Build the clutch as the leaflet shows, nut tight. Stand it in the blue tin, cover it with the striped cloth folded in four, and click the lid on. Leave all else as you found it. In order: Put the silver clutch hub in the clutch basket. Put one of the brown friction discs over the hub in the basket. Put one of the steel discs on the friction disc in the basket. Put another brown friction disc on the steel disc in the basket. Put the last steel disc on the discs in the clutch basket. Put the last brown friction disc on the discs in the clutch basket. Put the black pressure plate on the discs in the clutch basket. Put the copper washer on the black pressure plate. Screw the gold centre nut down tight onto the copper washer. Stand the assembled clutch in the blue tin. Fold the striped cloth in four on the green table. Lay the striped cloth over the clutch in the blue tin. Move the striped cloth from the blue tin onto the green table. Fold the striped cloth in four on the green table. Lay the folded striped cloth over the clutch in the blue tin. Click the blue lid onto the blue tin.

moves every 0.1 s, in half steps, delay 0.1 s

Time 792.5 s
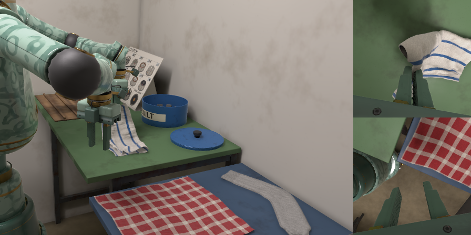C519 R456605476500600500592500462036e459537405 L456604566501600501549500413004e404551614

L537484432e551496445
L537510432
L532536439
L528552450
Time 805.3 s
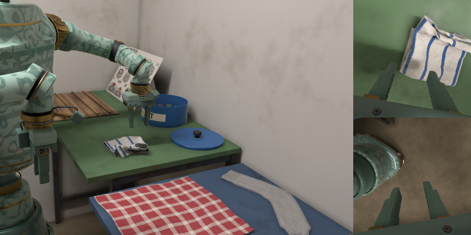C519 R432605429500600500555500417036e397544366 L478615552501600501412502452050e446558617

L500510500498502502503
L500522500497502504500
L502538500495504509500
L502552498493506511500
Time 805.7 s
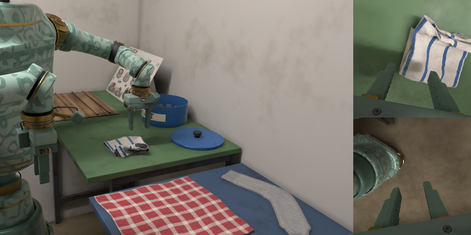C519 R432605429500600500555500417036e397544366 L478619552498600499411498454053e445560616

L502556498493504509500
L500552498497502504500
L500546500498502502500
L500542500
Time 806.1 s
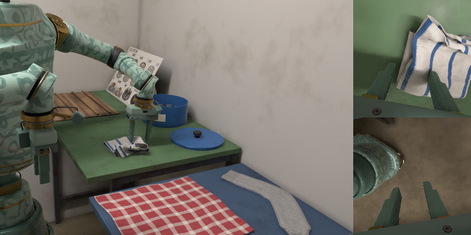C519 R432605429500600500555500417036e397544366 L479631551493600496410492456053e445565615

L500530500
L498520500500500500488
L494508497
L487504494499500504479
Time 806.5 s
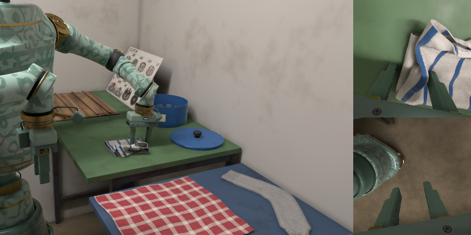C519 R432605429500600500555500417036e397544366 L479635551493600496410492456041e444567614

L485502494497500506500
L485502494495500509490
L483502492495500511490
L485500494495500509491
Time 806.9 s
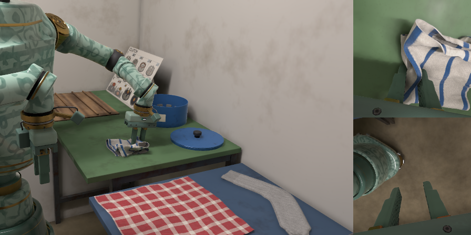C519 R432605429500600500555500417036e397544366 L476635550488599494411486457020e444567614

L483500492497500506490
L485500494498500502495
L489500495500500500495
hold
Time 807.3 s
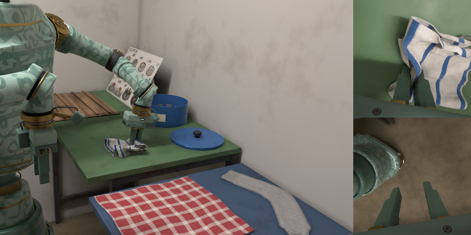C519 R432605429500600500555500417036e397544366 L473635549485599492411483457007e444567614

hold
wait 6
L498490500502500498500
L498474500505500493500
L496452501506500487500
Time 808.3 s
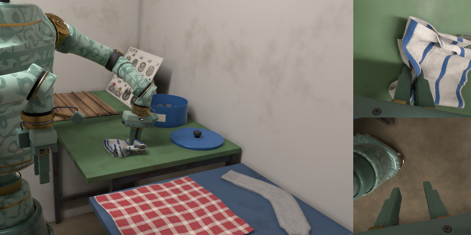C519 R432605429500600500555500417036e397544366 L473633549486599493411485457007e444566614

L494432499508498483500
L492420503508498483500
L493416507508496487500
L491412511505492493500
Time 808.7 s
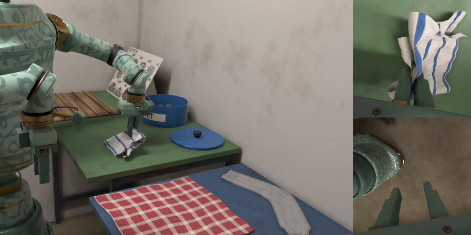C519 R432605429500600500555500417036e397544366 L472619549498600498411497455005e445559617

L492412519502490498500
L496418533500486500500
L502428548500482500500
L513448565500478500490
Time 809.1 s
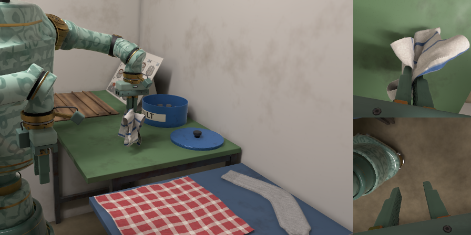C519 R432605429500600500555500417036e397544366 L471602554501600499415500448005e441549623

L520468578500476502500
L525484585500476502500
L527492585502476500500
L530496587502474500500
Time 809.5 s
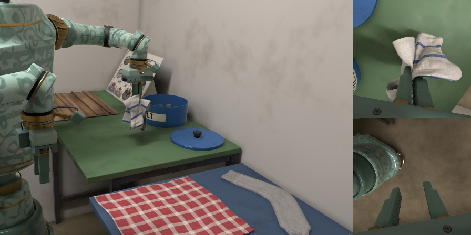C519 R432605429500600500555500417036e397544366 L476596573500600499426499433004e431542630

L530496587502474500500
L530496587500474498500
L527496585500476498500
L527496585502476500500
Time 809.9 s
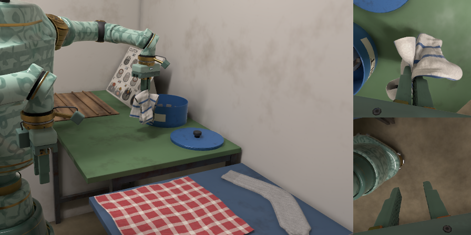C519 R432605429500600500555500417036e397544366 L482595588500600499438499421004e423538633

L530496587502476500500
L531498585502478500500
L529504581500482498500
L528510571502486498500
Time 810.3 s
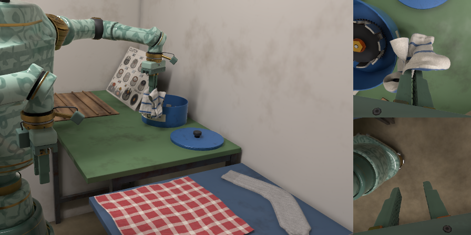C519 R432605429500600500555500417036e397544366 L488595606500600499451499413004e421537634

L527514565502492500500
L526520559502496500500
L526524557
L525528553
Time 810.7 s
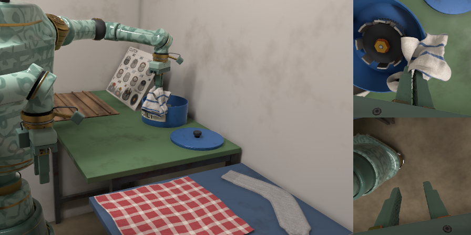C519 R432605429500600500555500417036e397544366 L494599619500600499456500410004e423539633

L523530551
L520536546
L520538542
L519540538
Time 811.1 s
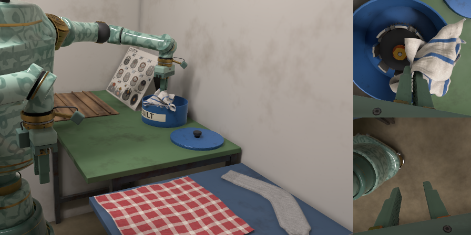C519 R432605429500600500555500417036e397544366 L499607631500600499456500410004e427542631

L517540536
L515538534
L514532530
L511526525
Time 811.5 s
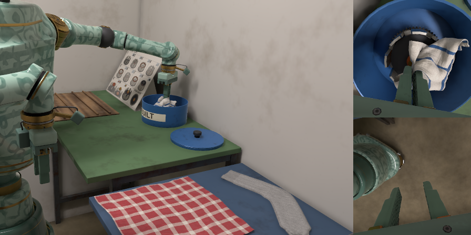C519 R432605429500600500555500417036e397544366 L503614637500600500456500410004e432547629

L509518519
L505510509
hold
hold
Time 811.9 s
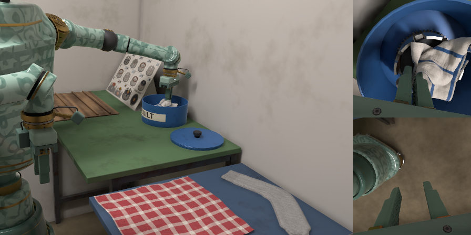C519 R432605429500600500555500417036e397544366 L504617640501600500456500410004e434548627

hold
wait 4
L501498506500500500532
L506496513
L508492515
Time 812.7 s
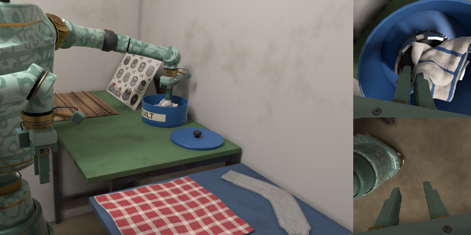C519 R432605429500600500555500417036e397544366 L505617642501600500456500410036e435549627

L506486515
L503470510
L501454504
L500442500
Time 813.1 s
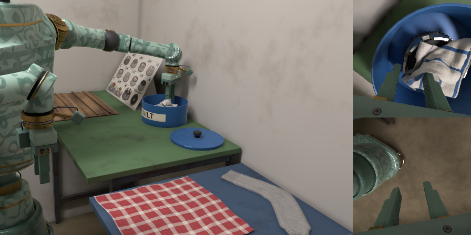C519 R432605429500600500555500417036e397544366 L506611644501600500456500410036e435547627

L500442500
L500452500
L498466500
L498482500
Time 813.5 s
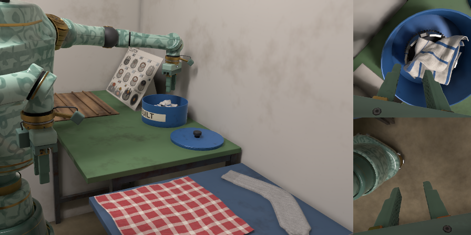C519 R432605429500600500555500417036e397544366 L506601644501600500456500410036e435544627

hold
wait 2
L497504492500504500503
L493508481500510500500
L490512469500516500500
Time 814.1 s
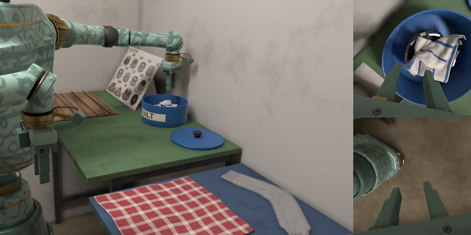C519 R432605429500600500555500417036e397544366 L506601643501600500454500411039e434544628

L487516459500522500500
L484522454500524500500
L484524454498524500500
L487532459498522500500
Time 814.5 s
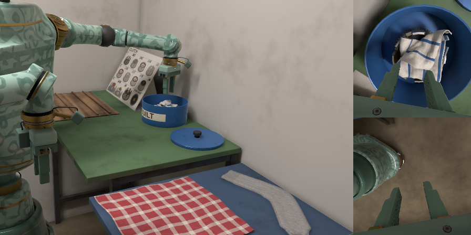C519 R432605429500600500555500417036e397544366 L503605634501600500441501419039e430544630

L488540469498516500500
L493546481500510500500
L497544492
L500536498
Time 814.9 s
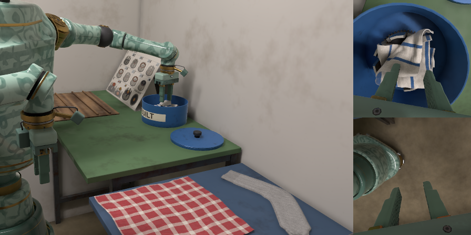C519 R432605429500600500555500417036e397544366 L501614629501600500433501426039e429546630

L500522502500500500491
L501512504
L505504505500500500492e506496497
L507500507
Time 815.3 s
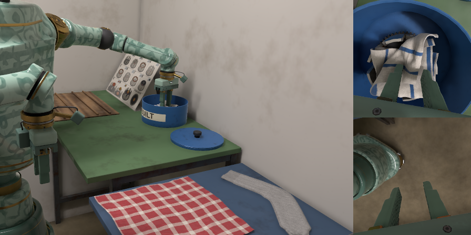C519 R432605429500600500555500417036e397544366 L501618629501600500433500426022e430547629

L507496507500500500491
L505498507500500500500
L505498507500500500493
L505500507500500500494
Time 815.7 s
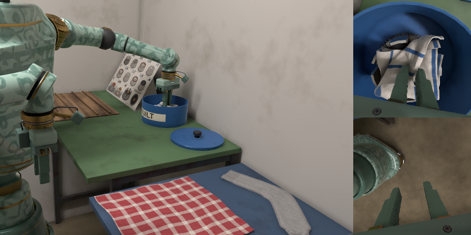C519 R432605429500600500555500417036e397544366 L503618631501600500433500426003e432547629

L507500507500500500495
hold
hold
hold
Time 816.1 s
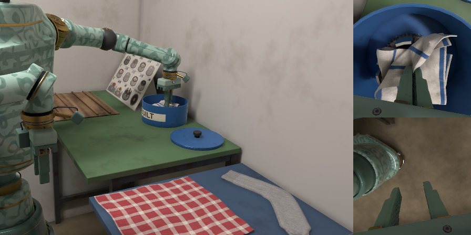C519 R432605429500600500555500417036e397544366 L504618632500600500433500426003e433547628

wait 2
L502492502500504498500
L506482503500508498500
L511474505500510500500
L513472504500512500500
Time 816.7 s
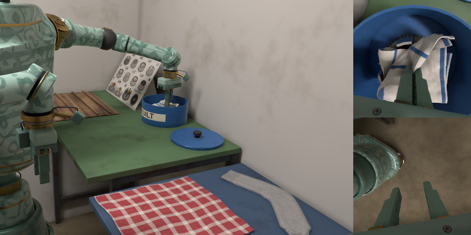C519 R432605429500600500555500417036e397544366 L505616632501600500431501428003e433547628

L515476504500514500500
L515482506500514500500
L515490506500514500500
L517496506500514500500
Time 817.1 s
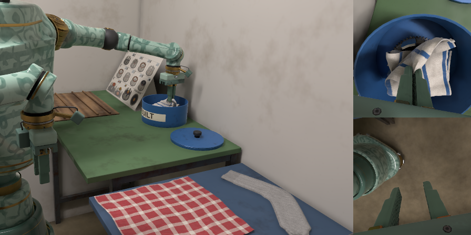C519 R432605429500600500555500417036e397544366 L508611633501600499424500435003e436547626

L517498506502514500500
L517498506502514500500
L515498506500514500500
L515498506500514498500
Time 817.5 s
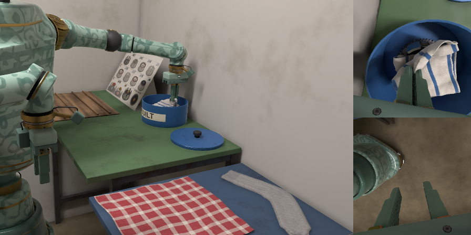C519 R432605429500600500555500417036e397544366 L511611634501600500418501443003e440549624

L515502506500514498500
L513506504500512500500
L511510505502512500500
L510512503502512500500
